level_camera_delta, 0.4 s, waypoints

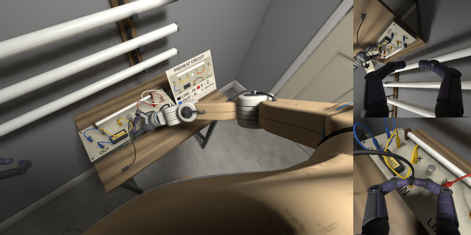R -198 622 328, -79 60 13, 12 -5 99, 6, tips 0 -13 130, 0 10 131. L -440 430 116, 5 77 64, -100 0 7, 25, tips 0 21 130, 0 -20 131. Base. Head -21 59. Camera 1441, 0 86 51, 100 0 0

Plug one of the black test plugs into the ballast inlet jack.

R501508499501500501494t500516489i500476483 L500500500500500500501t500500500i500500500 B500500500
